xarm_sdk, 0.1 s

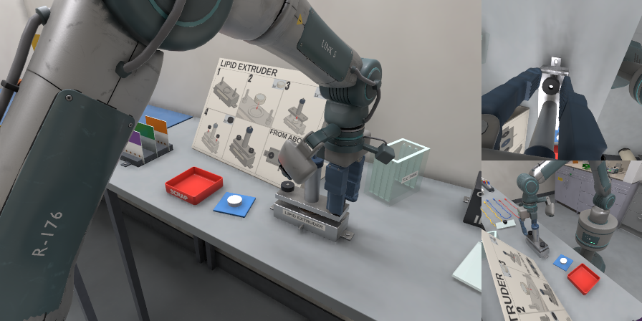R 551 -287 79, 1 -1 -100, -86 51 -1, 36. Camera -7 -267 473, 84 26 -47, 28 -96 -4
arm.set_servo_cartesian([551.1, -287.0, 79.2, -179.3, -0.2, -120.6])
arm.set_gripper_position(337)

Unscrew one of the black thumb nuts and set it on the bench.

arm.set_servo_cartesian([555.6, -278.6, 78.7, -179.8, 0.0, -152.1])
